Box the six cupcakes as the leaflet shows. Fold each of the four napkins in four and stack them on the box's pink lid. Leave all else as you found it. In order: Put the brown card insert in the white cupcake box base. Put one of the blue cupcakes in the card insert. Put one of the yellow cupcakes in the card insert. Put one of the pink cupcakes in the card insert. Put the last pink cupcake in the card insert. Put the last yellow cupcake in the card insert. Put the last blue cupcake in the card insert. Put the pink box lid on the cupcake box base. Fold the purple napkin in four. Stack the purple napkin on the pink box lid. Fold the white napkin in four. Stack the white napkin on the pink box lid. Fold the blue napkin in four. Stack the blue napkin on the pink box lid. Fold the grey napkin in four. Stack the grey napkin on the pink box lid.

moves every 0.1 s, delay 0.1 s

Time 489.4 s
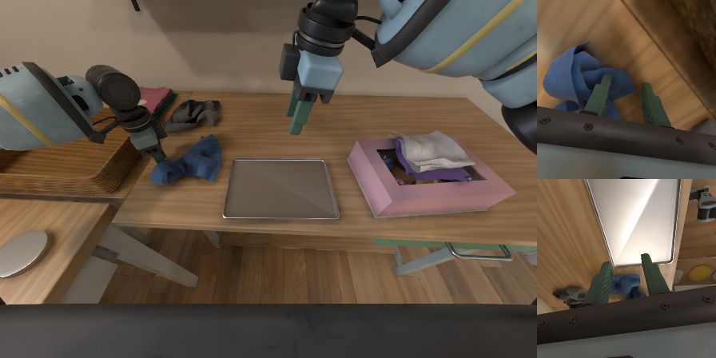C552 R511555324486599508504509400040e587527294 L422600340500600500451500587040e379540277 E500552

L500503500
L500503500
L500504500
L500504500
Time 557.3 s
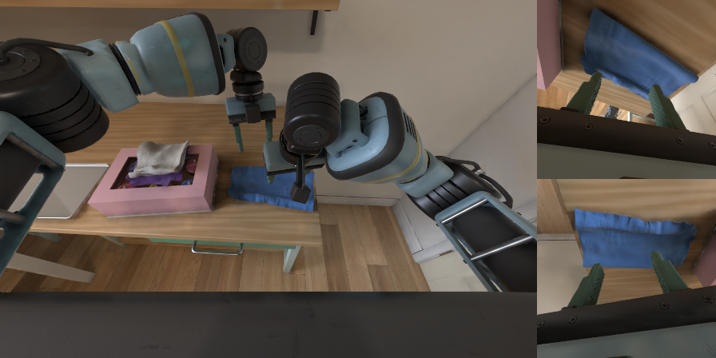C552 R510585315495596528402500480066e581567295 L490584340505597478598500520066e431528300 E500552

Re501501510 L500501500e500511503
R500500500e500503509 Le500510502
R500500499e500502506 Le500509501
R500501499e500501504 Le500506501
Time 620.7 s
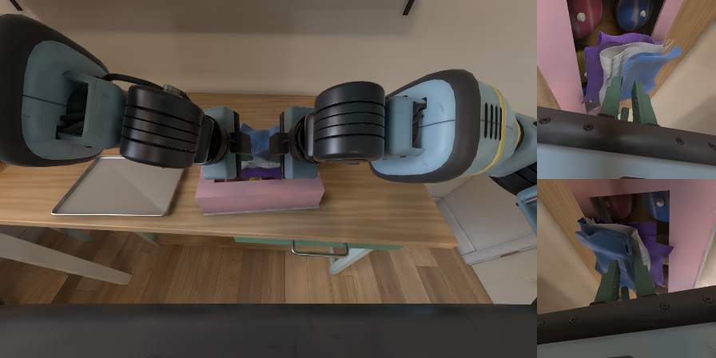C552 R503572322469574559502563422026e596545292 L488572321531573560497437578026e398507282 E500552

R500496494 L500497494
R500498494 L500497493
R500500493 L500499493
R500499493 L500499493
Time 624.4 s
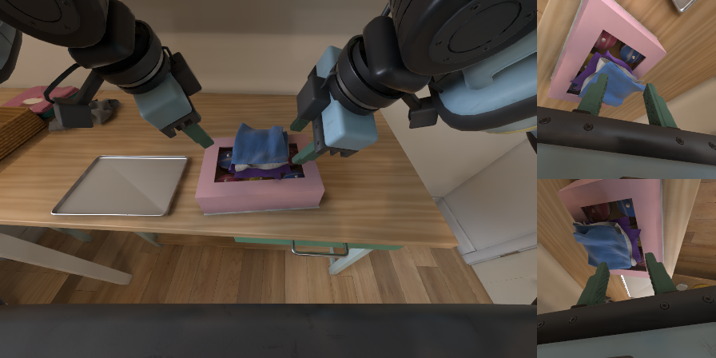C552 R512553308469589533503536407051e600535290 L467554317513592537447474581050e386509275 E500552

R508496499494500500500 L485504508496486498500
R508496499494500500500 L485505508496486498500e497500497
R508496500495500501500 L485505508497485497500
R508497499495500501500 L485504507497485497500
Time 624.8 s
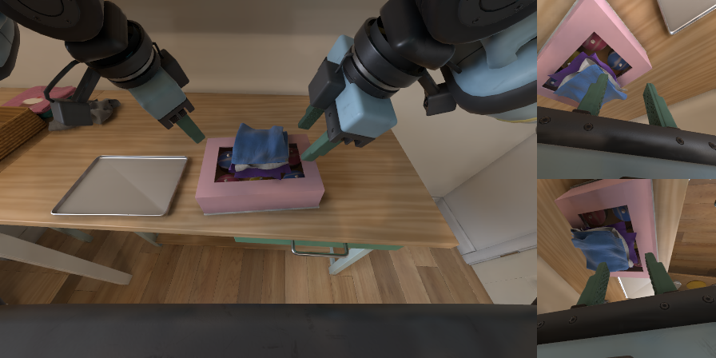C552 R516552308469592526503528404051e602535289 L460556321508593535430481568050e384510273 E500552

R508497499494501501500 L485505508497486497500
R509498500494501500500 L486505508497486497500
R509498500495500500500 L486505508496485498500
R509498499495500501500 L485504508496485498500
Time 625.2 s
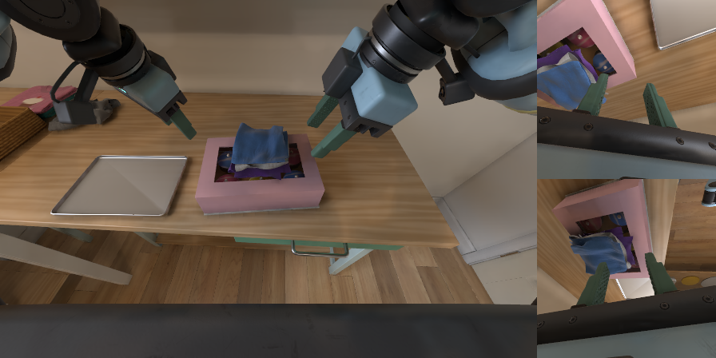C552 R519550307469593518502520402051e604536288 L454558324505595532415487552050e383511273 E500552

R509498499495501501500e508498495 L485504508497486497500
R509498499495501500500 L485505507497486497500
R509498499494500500500 L486505507497485497500
R510498500494500501500 L486504508497485497500e498500498
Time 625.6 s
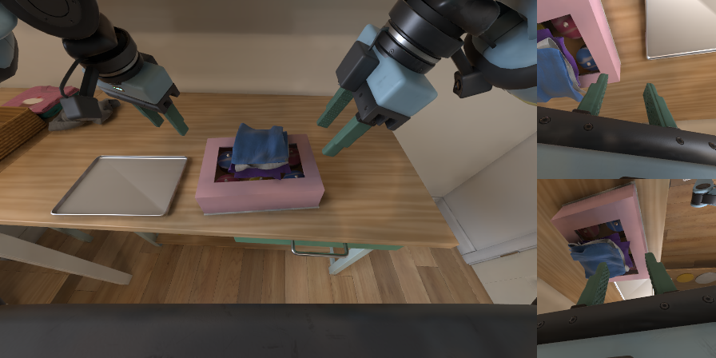C552 R523550307468594511501512401051e607535286 L448560327502596527406493532050e381513272 E500552

R510498500495501501500 L486504508496486497500
R509498499495501501500 L486504507496486498500
R508498499495500500500 L487505507497487498500
R507499500496500500500 L489504506498489498500
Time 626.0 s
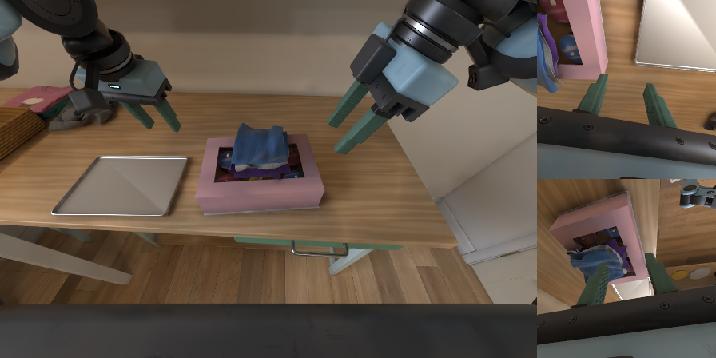C552 R527549307466594504500504400051e609536285 L441562331501597522401498511050e380514272 E500552

R505499500497500500500 L492502504498492499500
R503499500498500500500 L495501502499496499500
L498501501500498499500
R500500500
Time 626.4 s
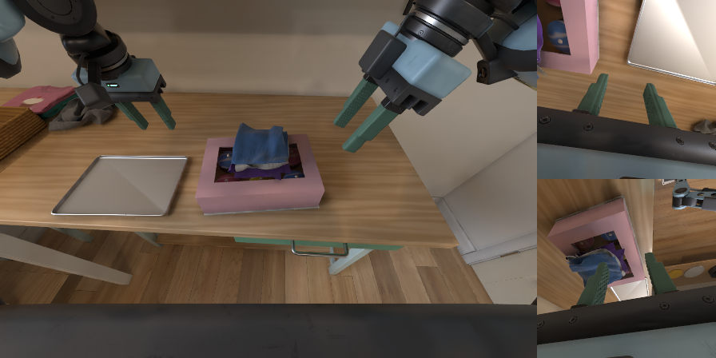C552 R529548307466594500500500400051e610536284 L438563332501598520400501501050e380515272 E500552

hold
hold
B500501500
B501503500
B501506500
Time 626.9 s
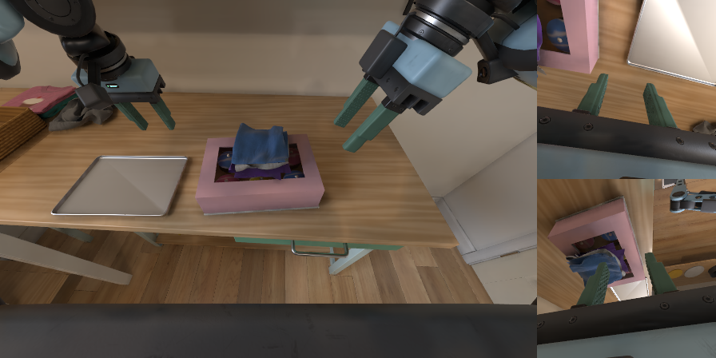C552 R529548307466594500500500400051e609536285 L438563332501598521400501500050e379515272 E500552

B502509500
B503512500
B503515500
B504518500
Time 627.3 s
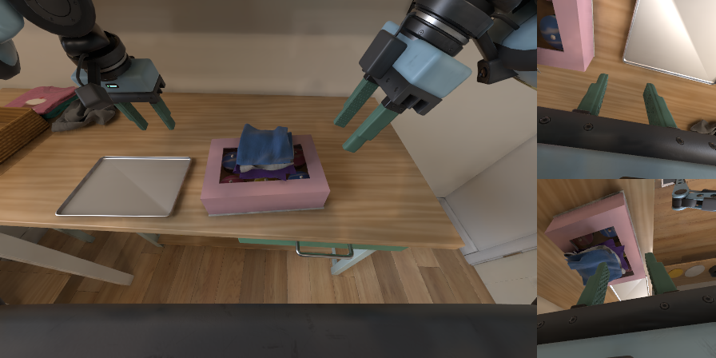C552 R529548307466594500500500400051e609536285 L438563332501598521400501500050e379515272 E500552

B505520500
B505522500
B505525500
B506528500
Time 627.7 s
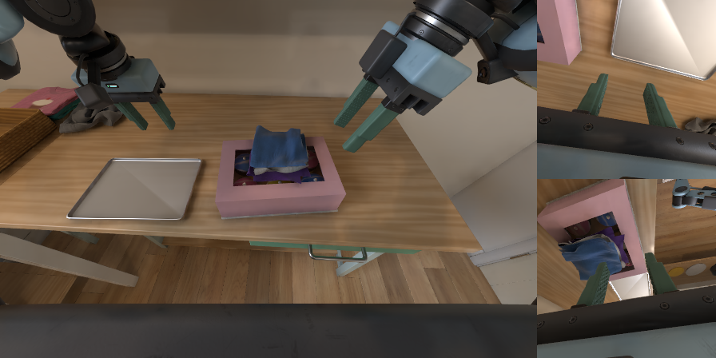C552 R529548307466594500500500400051e608536285 L438563332501598521400501500050e378515272 E500552

B507530500
B507531500
B508533500
B508535500
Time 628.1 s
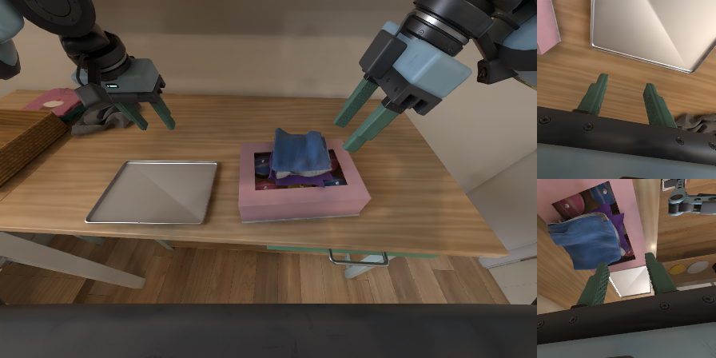C552 R529548307466594500500500400051e608536285 L438563332501598521400501500050e378515272 E500552

B508536500
B508537500
B509538500
B509539500
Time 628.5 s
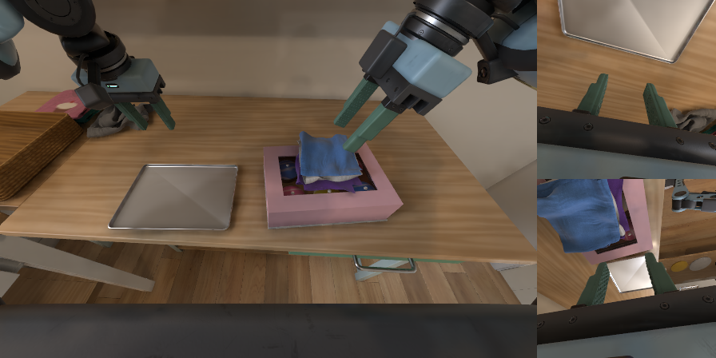C552 R529548307466594500500500400051e608536285 L438563332501598521400501500050e378515272 E500552

B509539501
B508539501
B508539500
B509539500
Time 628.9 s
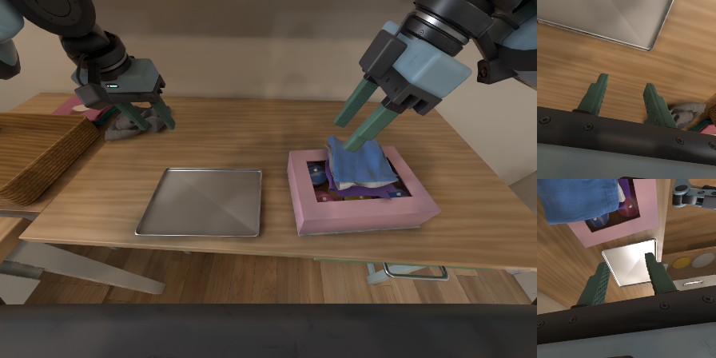C552 R529548307466594500500500400051e608536285 L438563332501598521400501500050e378515272 E500552

B509538500
B509537500
B508536500
B508535500
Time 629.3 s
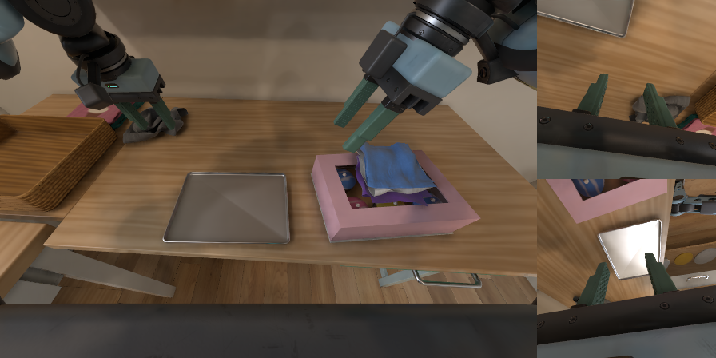C552 R529548307466594500500500400051e608536285 L438563332501598521400501500050e378515272 E500552

B508534500
B507532500
B507530500
B506528500
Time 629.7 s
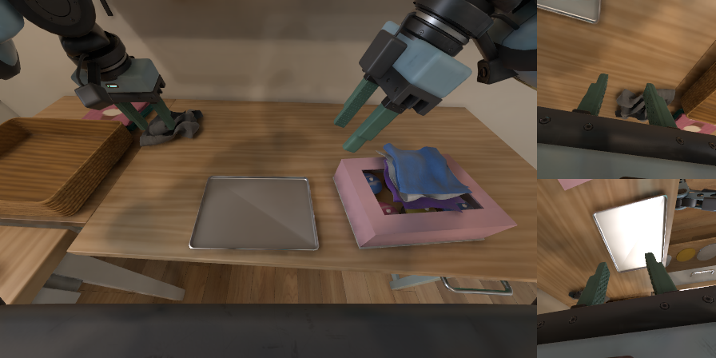C552 R529548307466594500500500400051e608536285 L438563332501598521400501500050e378515272 E500552

B506526500
B505524500
B505521500
B504518500
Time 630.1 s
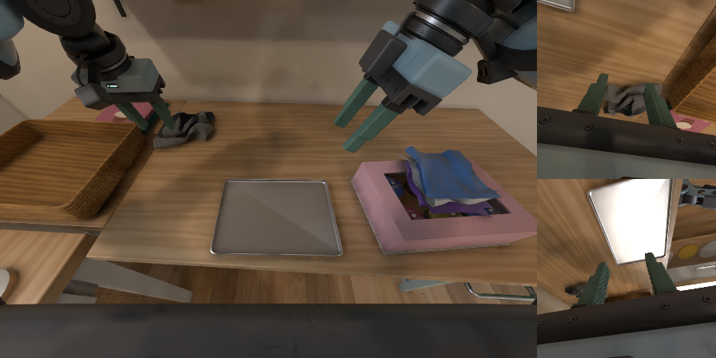C552 R529548307466594500500500400051e609536285 L438563332501598521400501500050e379515272 E500552

B503516500
B503513500
B503510500
B502507500
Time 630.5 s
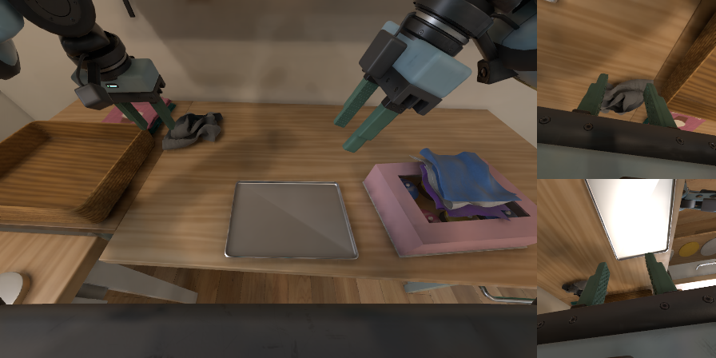C552 R529548307466594500500500400051e610536285 L438563333501598521400501500050e379515272 E500552

B501504500
hold
hold
hold
